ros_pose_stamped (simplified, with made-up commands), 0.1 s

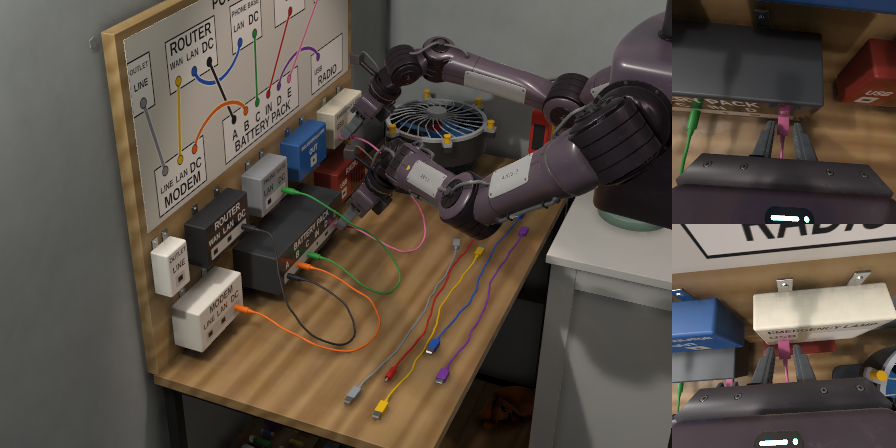R 767 -172 205, 57 8 -82, 15 -99 1, 26. L 691 -33 69, 58 9 -81, 15 -99 0, 26. Base. Camera -267 1436 1085, 48 -72 -50, -83 -55 -1
right_pose: {position: {x: 0.7673, y: -0.1716, z: 0.2054}, orientation: {x: -0.950, y: -0.072, z: -0.303, w: 0.019}}
right_gripper: {position: 0.0256}
left_pose: {position: {x: 0.6908, y: -0.0335, z: 0.0691}, orientation: {x: -0.949, y: -0.069, z: -0.307, w: 0.024}}
left_gripper: {position: 0.0257}
base: {forward: 0.0000, left: 0.0000, turn_left: 0.000}

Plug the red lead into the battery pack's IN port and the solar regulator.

right_pose: {position: {x: 0.7512, y: -0.1733, z: 0.2180}, orientation: {x: -0.950, y: -0.073, z: -0.302, w: 0.019}}
left_pose: {position: {x: 0.6725, y: -0.0356, z: 0.0845}, orientation: {x: -0.949, y: -0.069, z: -0.306, w: 0.024}}
